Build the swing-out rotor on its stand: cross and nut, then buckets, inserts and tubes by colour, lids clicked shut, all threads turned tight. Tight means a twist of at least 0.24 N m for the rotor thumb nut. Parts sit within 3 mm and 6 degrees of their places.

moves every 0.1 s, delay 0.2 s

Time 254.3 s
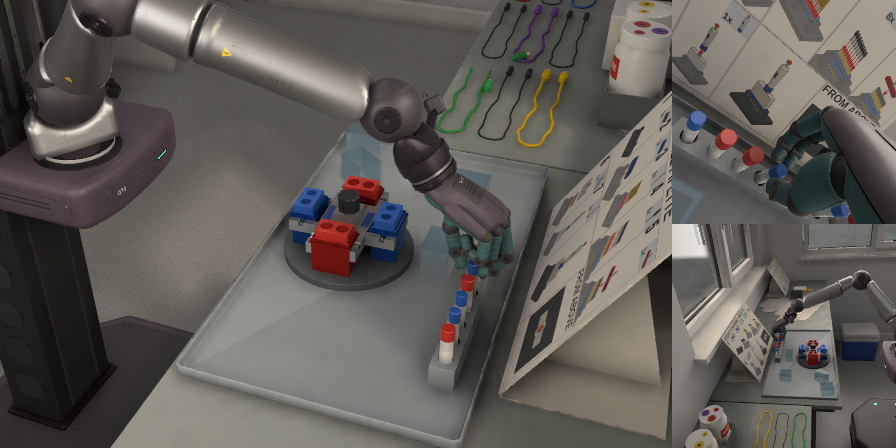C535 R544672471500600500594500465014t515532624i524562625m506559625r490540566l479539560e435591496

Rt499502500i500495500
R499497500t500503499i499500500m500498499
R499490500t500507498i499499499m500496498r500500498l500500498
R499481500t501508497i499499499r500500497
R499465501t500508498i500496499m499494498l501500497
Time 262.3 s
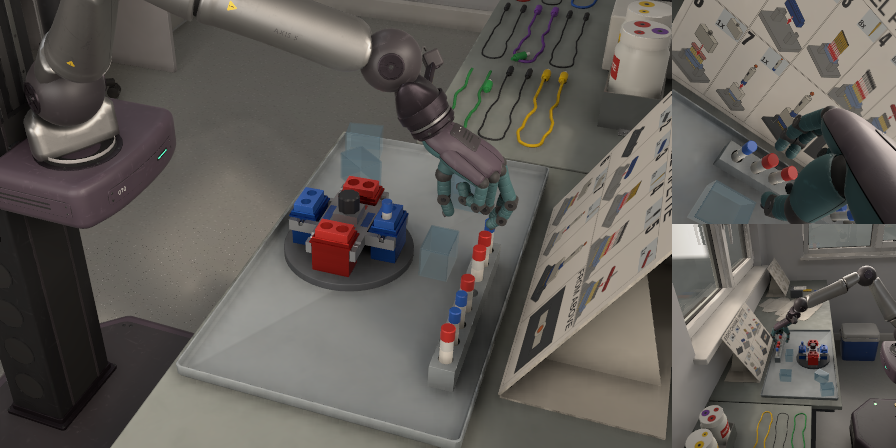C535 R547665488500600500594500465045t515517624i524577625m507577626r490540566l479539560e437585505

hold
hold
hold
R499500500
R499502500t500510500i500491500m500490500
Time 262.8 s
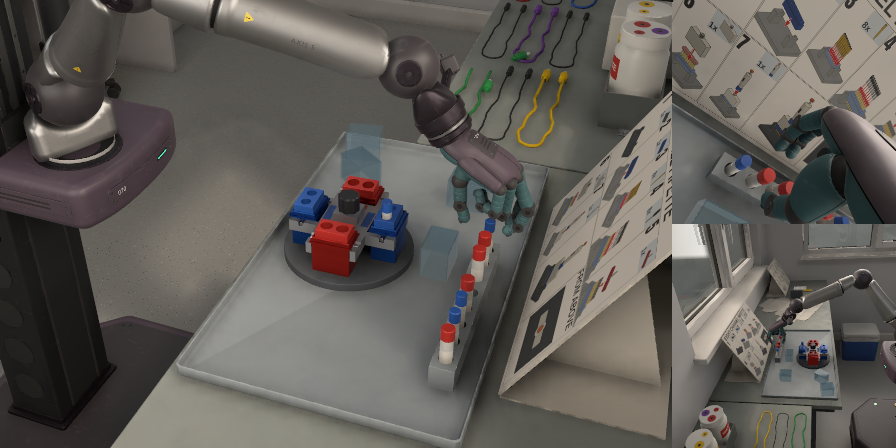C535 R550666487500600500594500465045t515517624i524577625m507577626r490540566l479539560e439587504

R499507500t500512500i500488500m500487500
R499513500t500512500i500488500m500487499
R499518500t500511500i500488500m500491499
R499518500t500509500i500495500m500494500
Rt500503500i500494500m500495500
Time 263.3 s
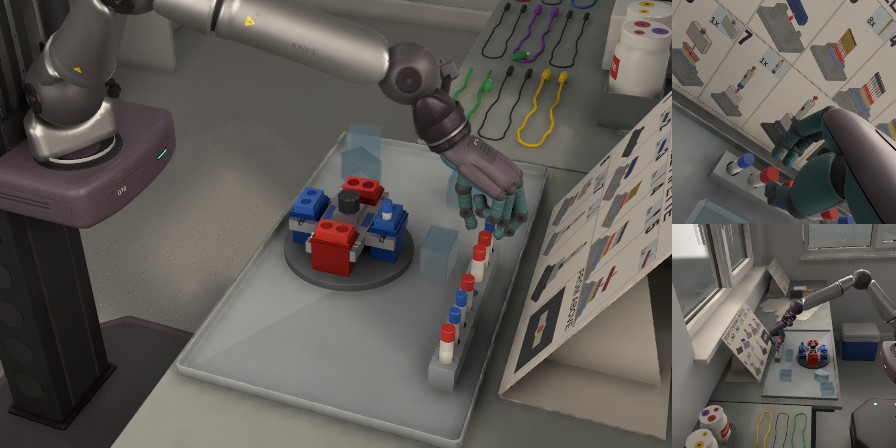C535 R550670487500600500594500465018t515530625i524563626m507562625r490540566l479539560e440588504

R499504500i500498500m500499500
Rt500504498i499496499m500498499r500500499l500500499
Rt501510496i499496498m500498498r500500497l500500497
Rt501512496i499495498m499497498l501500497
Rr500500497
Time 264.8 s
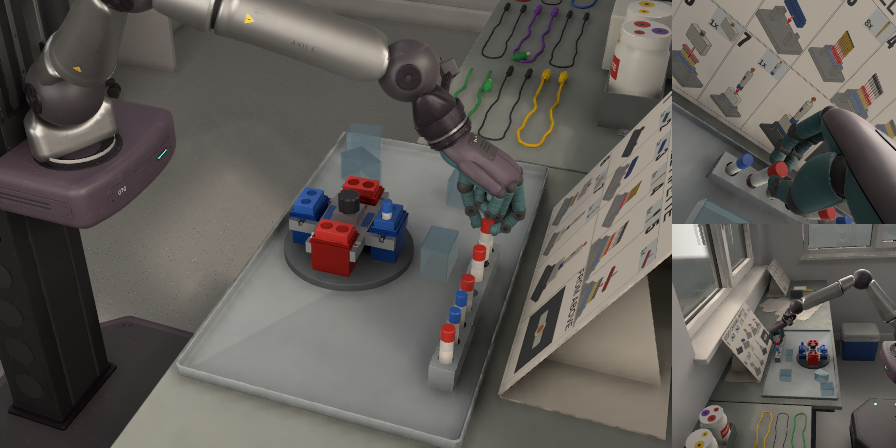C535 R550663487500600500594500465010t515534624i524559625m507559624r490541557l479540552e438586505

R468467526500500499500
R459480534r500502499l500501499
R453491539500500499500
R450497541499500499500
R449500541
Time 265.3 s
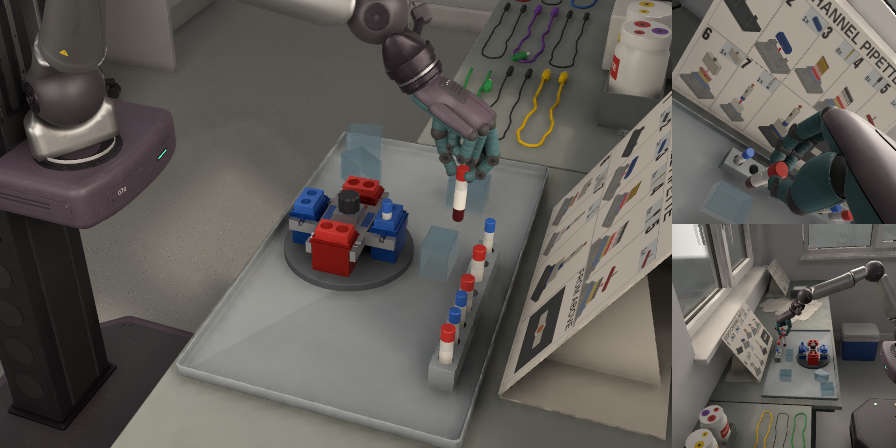C535 R538650497502600499594498465010t515534624i524559625m507559624r490543556l478541551e425574513

R450500542500500499500
R452500540500500499500
R457500535500500499500e464484538
R465500527
R475500518
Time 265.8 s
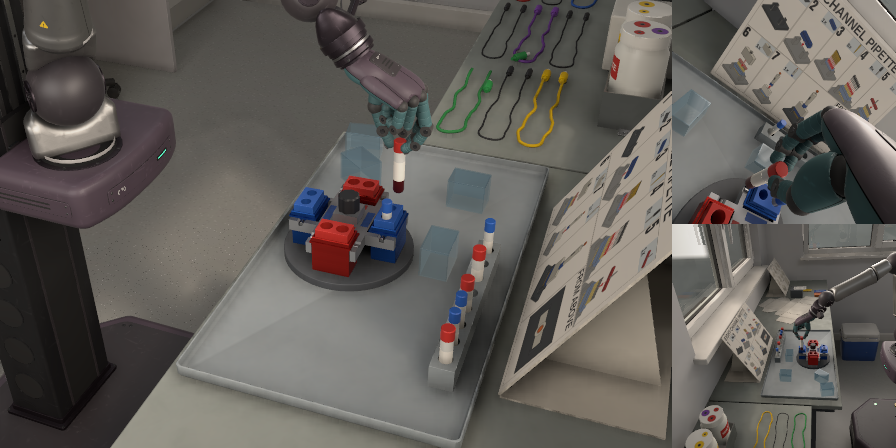C535 R518650514504600499593496465010t515534624i524559625m507559624r490543556l478542551e409564531

R486500510
hold
hold
R499500500
hold
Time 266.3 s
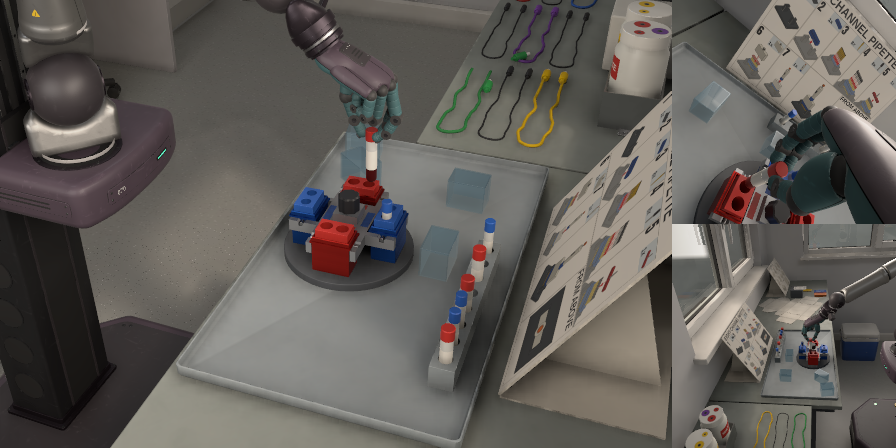C535 R512650519504600498593496465010t515534624i524559625m507559624r490543556l478542551e404562537

hold
hold
hold
hold
hold
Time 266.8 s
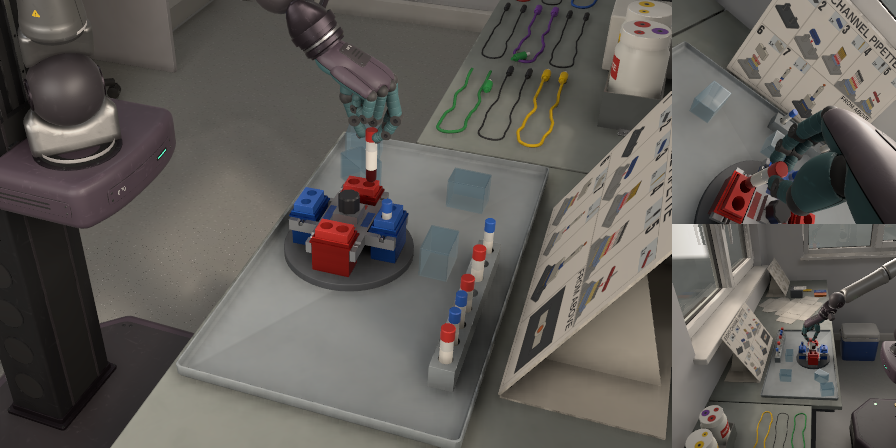C535 R512650519504600499593496465010t515534624i524559625m507559624r490543556l478542551e404562537

hold
hold
hold
R498500500
R497501500
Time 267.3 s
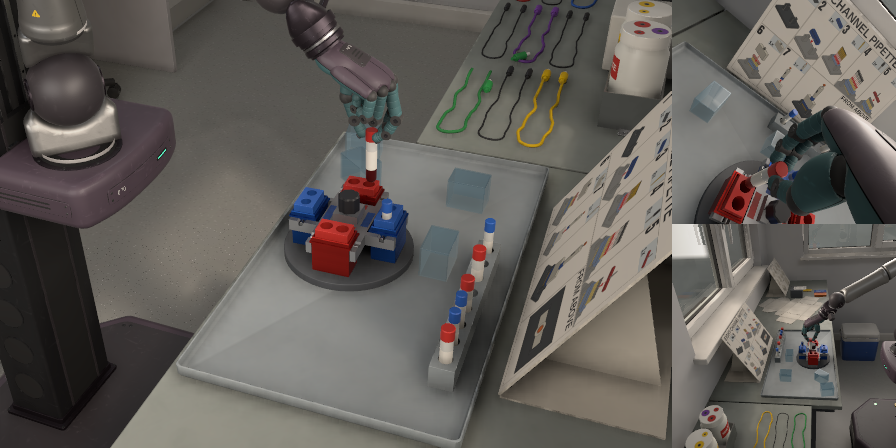C535 R512650519504600499593496465010t515534624i524559625m507559624r490543556l478542551e404562537

R497502500501500500500
R497504500
R498508500
R498513500
R499520500
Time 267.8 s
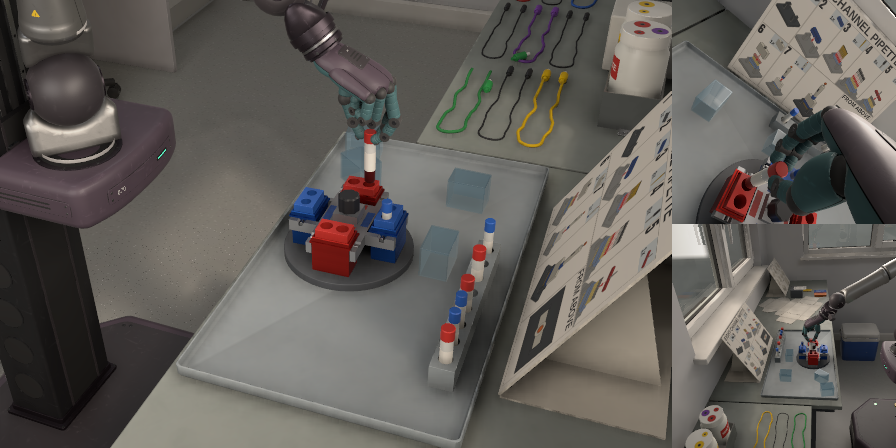C535 R512652519504600499593496465010t515534624i524559625m507559624r490543556l478542551e404562537

R500526499
R500529500
R499529500
R499524501
R499518500
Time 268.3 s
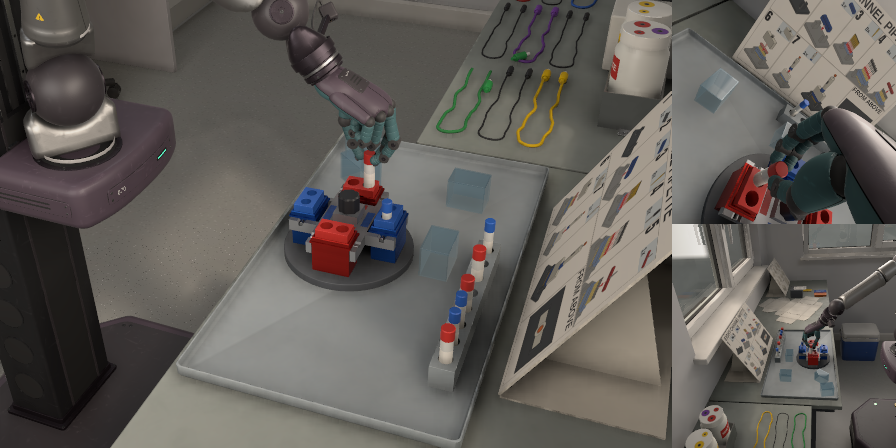C535 R512662519504600500593496465010t515534624i524559625m507559624r490543556l478542551e409564533

R499510500
hold
hold
hold
Rt501507498i499495498m499497499
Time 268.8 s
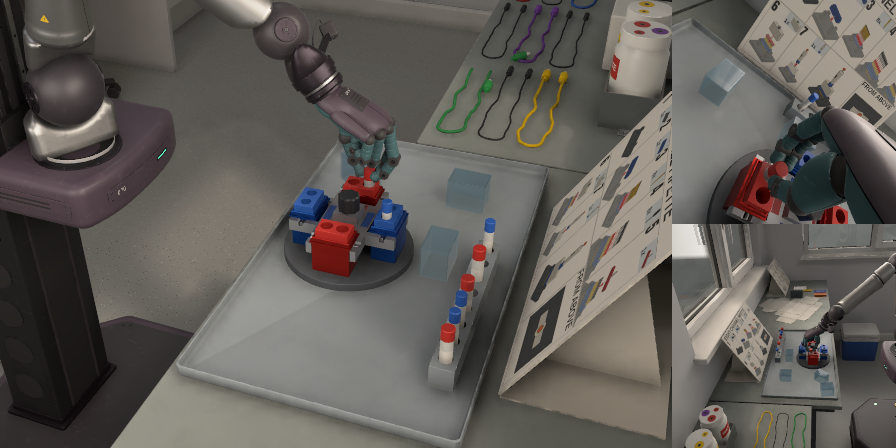C535 R512667519504600499594496465010t515534624i524559625m507559624r490543556l478542551e412564532

Rt500502500i500498500m500499500
Rt500499500i500501500m500501500
Rt500497500i500503500m501503500
Rt500495500i500505500m500506500
Rt500485500i500516500m500517500r500498504l500499504
Rt500487500i500514500m500514500r500499503l500499503
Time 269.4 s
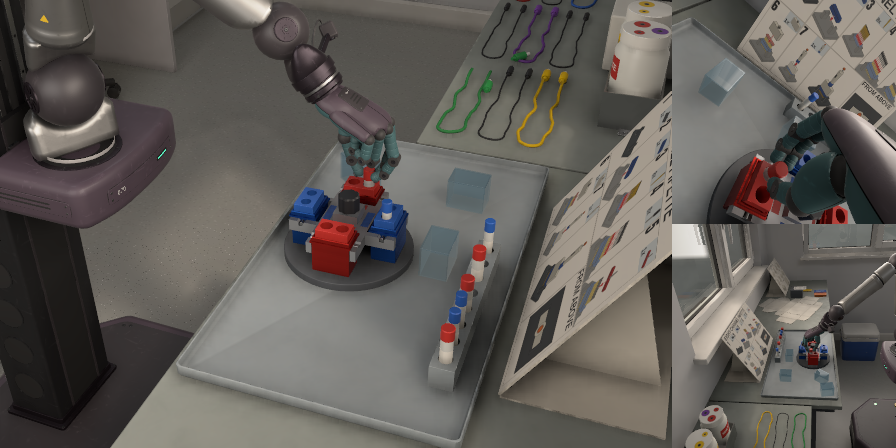C535 R512667519504600499593496465016t515531624i524562625m507562625r490543556l478542551e412564533

Rt500491500i500510500r500498507l501498506
Ri500502500m500502501r500500504l500500503
Rr500500504l500500503
R499498500r500500502l500500502
R499492500r500500502
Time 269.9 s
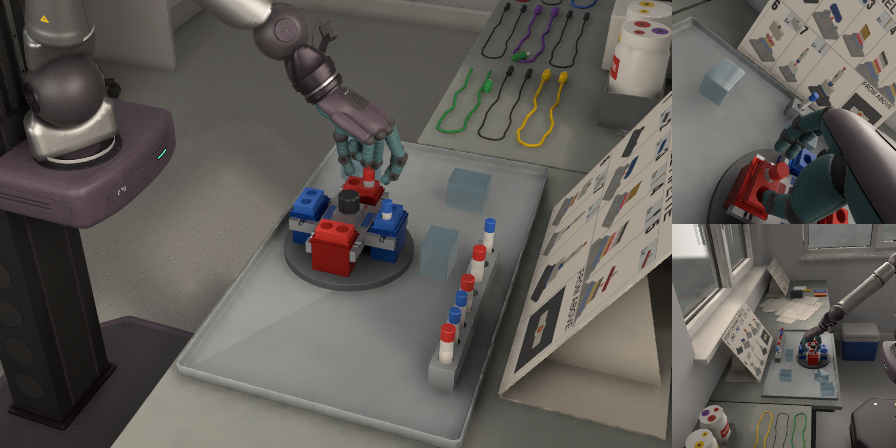C535 R512667519504600499593496465042t515519624i524575625m507575625r490541563l478540557e412564532

R500485499
R506477496r500500502l501500501
R514473491r500499501
R526480484500500501500r500499501
R538491477l500499501
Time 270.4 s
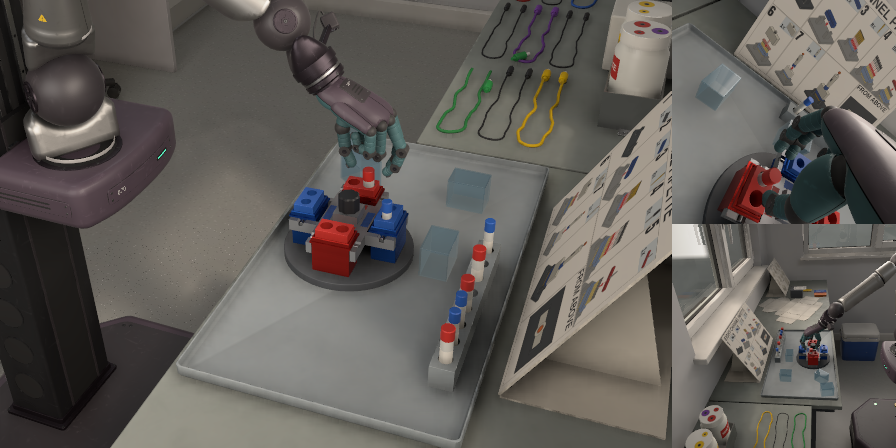C535 R514661518504600499593496465041t515518624i524575625m507575626r490541565l479540559e410564532

R547503472e539521459
R552509468500500501500e545526458
R554512467500500501500
R554513467500500501500
R552513469500500501500
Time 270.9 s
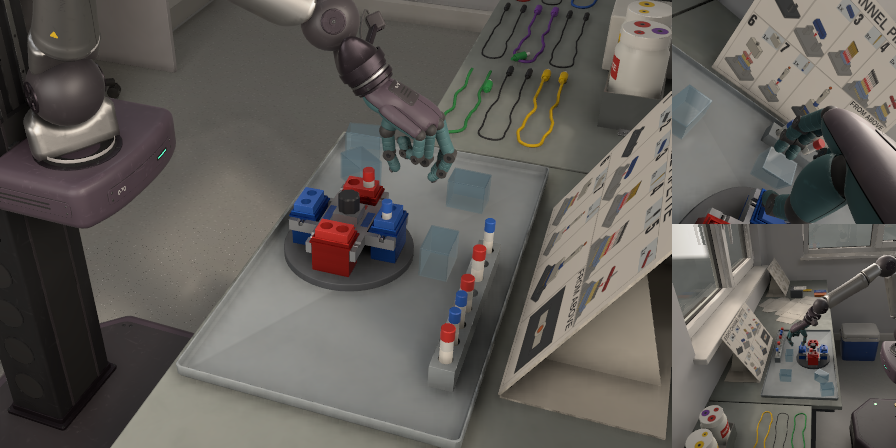C535 R532661507502600500594498465041t515518624i524575625m507575626r490540566l479539560e424572517

R549512471
R540509476
R529507482500500500500
R516503490
R507501495
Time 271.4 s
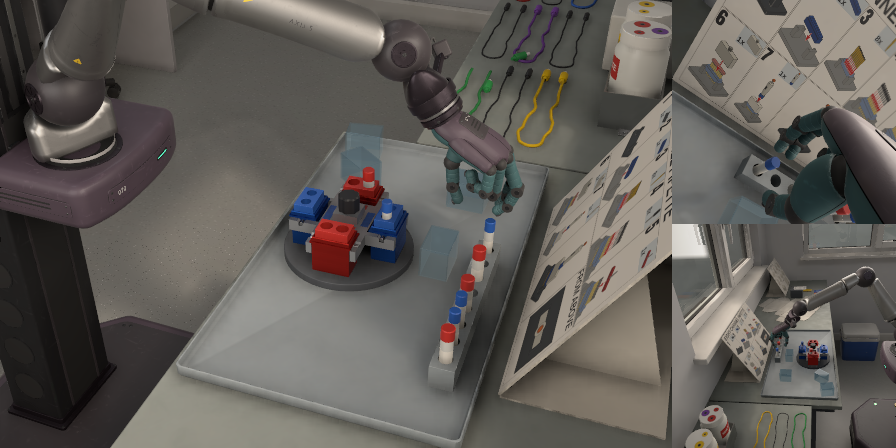C535 R551665496500600500594500465041t515518624i524575625m507575626r490540566l479539560e440585508

hold
hold
hold
R499505500t500505500i500495500m500494500
R499511501
R499517501i500495500m500494500
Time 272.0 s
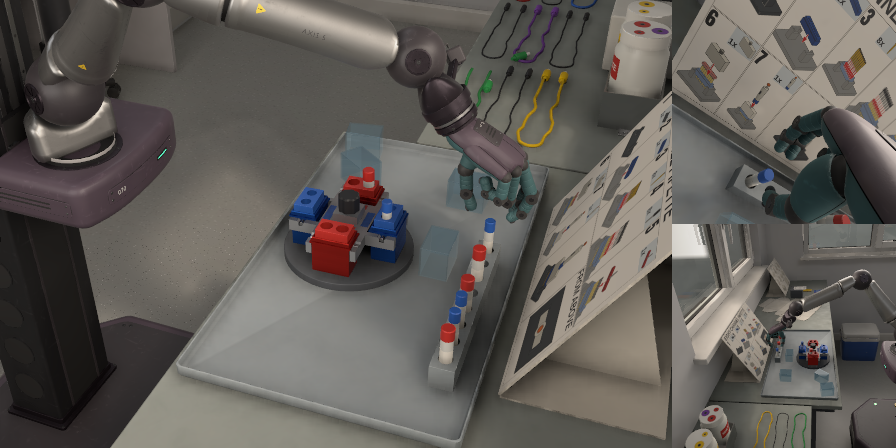C535 R553666494500600500594500465040t515519624i524574626m507574626r490540566l479539560e442587507

R499519500t500504500i500494500m500494500
R499514500i500495500m500494500
R499507500t500504500i500494500m500494500
R499501500t500504500i500494500m500494500
Rt500504500i500494500m500494500
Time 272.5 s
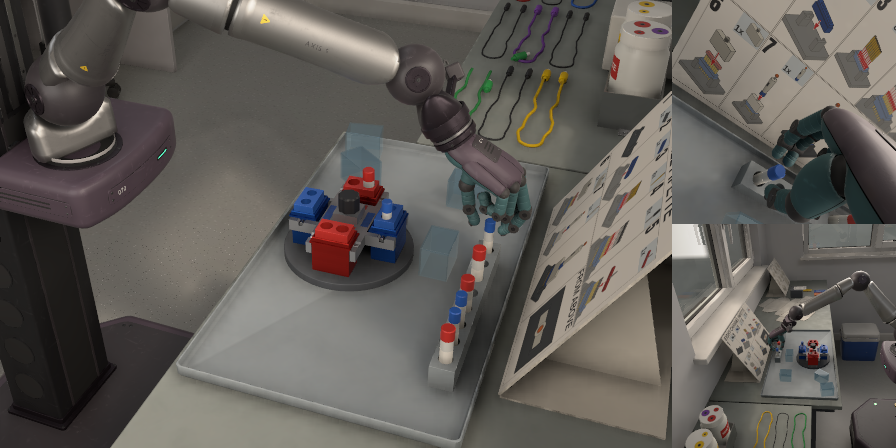C535 R553672494500600500594500465024t515525624i524565626m507564626r490540566l479539560e443588507

Rt500504500i500494500m500494500
Rt500504500i500495500
Rt500504500i500496500
Rt500505500
Rt500505500
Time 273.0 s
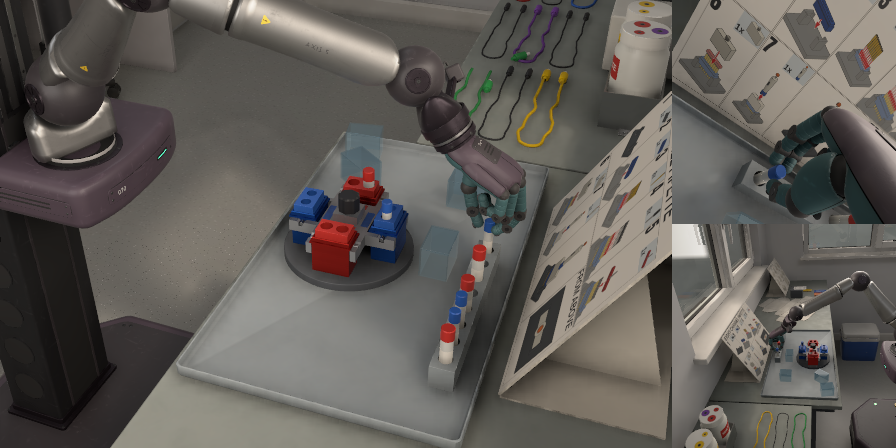C535 R553672494500600500594500465011t515531624i524557626m507557626r490540566l479539560e443588507

R499497500t500503499i499497499m500497499
R499491500t501506498i499495498m499495498r500500498l500501498
R499482500t501510496i498492497m499493496r500500497l501500497e495498499
R498470501m499495497l501501497e492494500
R495462501t501511497m500495498r500500497l501501497e488491501
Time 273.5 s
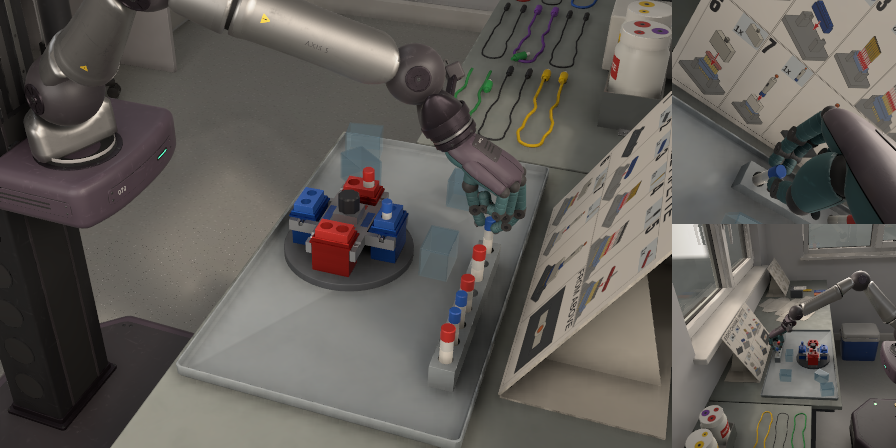C535 R553670494500600500594500465007t515533624i524555625m506555625r490540564l478539558e443588507

R485463503m500496499r500500497e481484504
R474468507499500499500l500500498e472478508
R459474511499500498500r500500497l500500498
R448477514
R441478515500500498500r500501497l500501498
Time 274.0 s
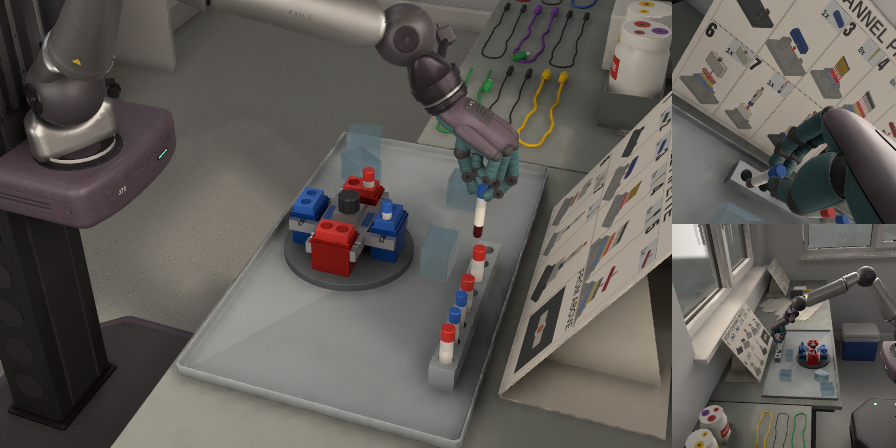C535 R546657496501600499594499465006t515534624i523555625m506554625r490540560l479540554e433580509

R440479515500500498500
R445482514
R454487512499500499500r499501498l500501498
R469496508
R481504505
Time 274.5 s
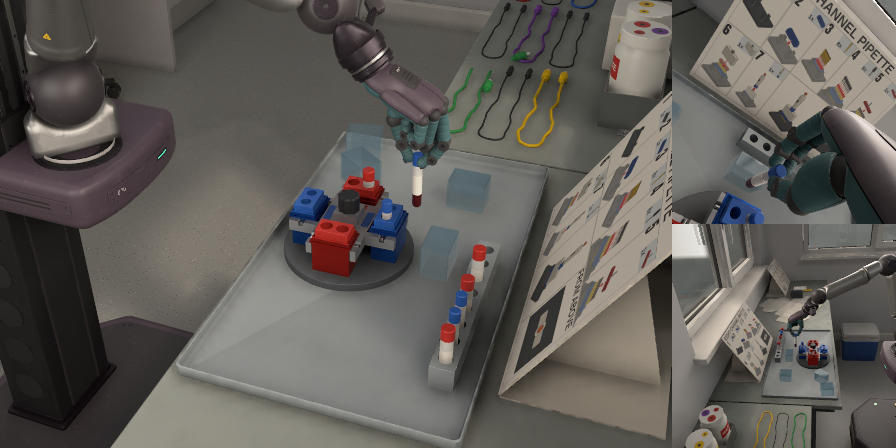C535 R524649502504600499594495465006t515534624i523555625m506554625r490541557l478541552e412568521

R491506502r500502499
hold
hold
hold
hold
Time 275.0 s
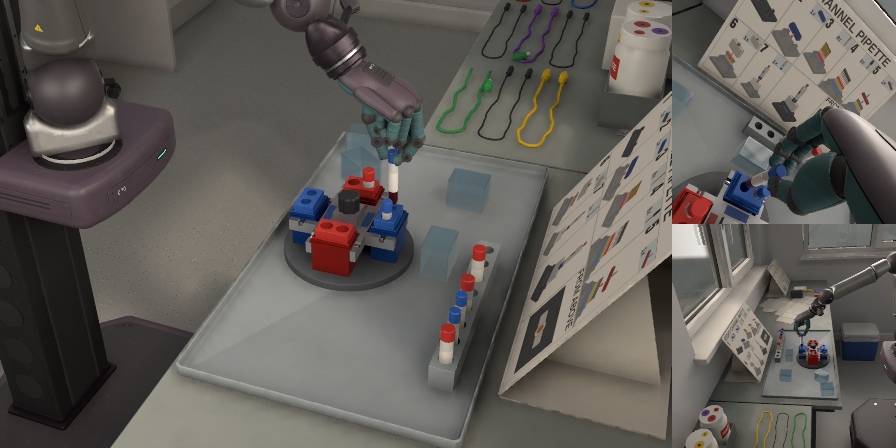C535 R519650504504600498594495465006t515534624i523555625m506554625r490543556l478542551e409566524

hold
R499500500500500501500
R499502500
R499503500501500501500
R499505501501500501500
R499509501
R499513501
R499521500t500511497
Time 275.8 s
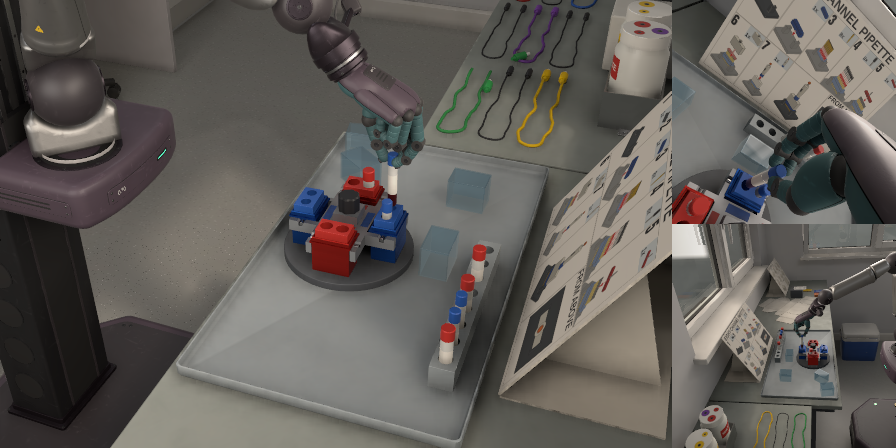C535 R519652504503600499594497465006t515534624i523555625m506554625r490543556l478542551e410567523

R499527500e511504492
R499529500e512505492
R499528500
R499522500
R499516500
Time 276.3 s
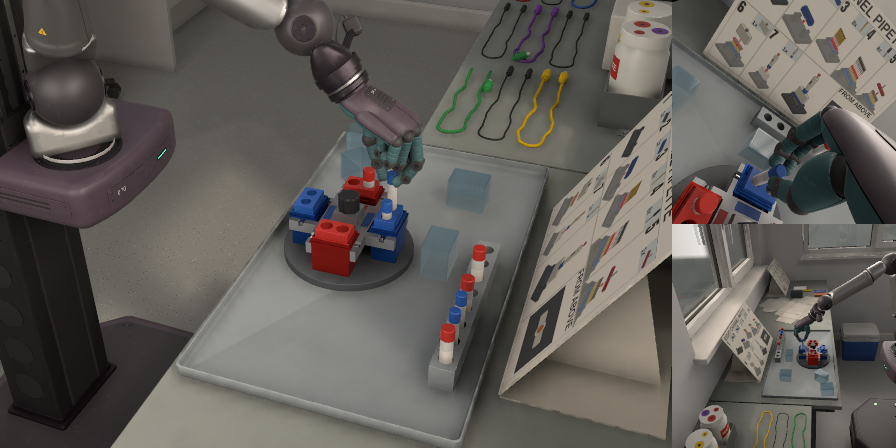C535 R520661504503600499594497465006t514534624i523555625m506554625r490543556l478542551e414568520

R499510500
hold
R499501500
hold
hold
